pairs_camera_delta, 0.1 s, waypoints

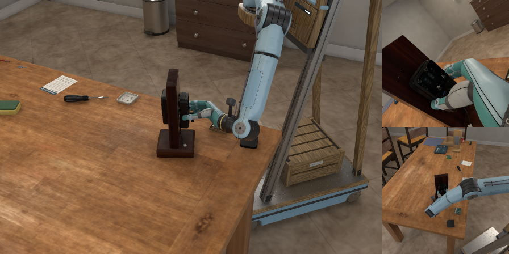R -13 -53 1544, -98 11 16, 6 -63 78, 61, tips 19 14 128, 24 90 128, 0 90 132, -13 107 122, -28 104 102. Camera 1069, -2 -79 -61

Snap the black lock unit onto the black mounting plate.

position x=-2 y=+0 z=+0 rotation rx=+0.6 ry=-0.7 rz=+0.0 grip=-14 thumb thumb_x=+2 thumb_y=+48 thumb_z=-12 index index_x=-1 index_y=-28 index_z=-1 middle middle_x=+1 middle_y=-19 middle_z=-2 ring ring_x=+0 ring_y=+0 ring_z=+0
